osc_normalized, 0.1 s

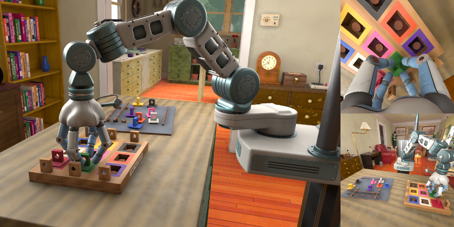R 579 351 59, 0 0 -100, -3 100 0, 28, tips 0 -24 157, 30 0 158, 0 23 157, -30 0 157. Base. Camera 230 978 396, 19 -94 -29, -98 -21 4

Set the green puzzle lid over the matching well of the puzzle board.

[0.000, 0.001, 0.005, 0.000, 0.000, 0.000, 0.62, 0.000, 0.000, 0.000, 0.000, 0.000, 0.000, 0.000, 0.000, 0.000, 0.000, 0.000, 0.000, 0.000, 0.000, 0.000]
